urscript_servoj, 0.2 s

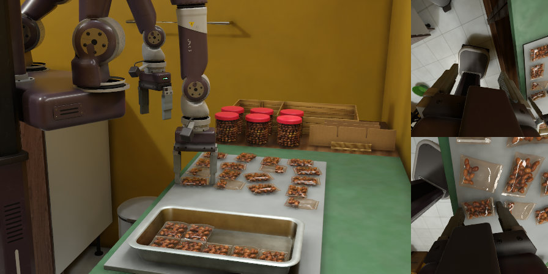R joints 46 2 74 100 -1 4 -89, 214 -346 826, -1 0 -100, 69 -72 -1, 75. L joints -37 40 -1 119 0 22 37, 349 -31 919, 0 0 -100, 0 -100 0, 94. Torso joints 733. Base. Camera -606 -1205 1248, 68 68 -26, 71 -70 1
servoj([0.7950, 0.0388, 1.2965, 1.7439, -0.0136, 0.0687, -1.5454]) # right
rq_move(52) # right
servoj([-0.6500, 0.6988, -0.0247, 2.0811, 0.0000, 0.3875, 0.6501]) # left
rq_move(0) # left
set_torso([0.733])
set_base([0.000, 0.000, 0.0000])

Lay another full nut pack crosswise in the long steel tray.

servoj([0.7950, 0.0407, 1.2955, 1.7422, -0.0133, 0.0706, -1.5458]) # right
rq_move(98) # right
set_base([0.000, 0.000, -0.0001])
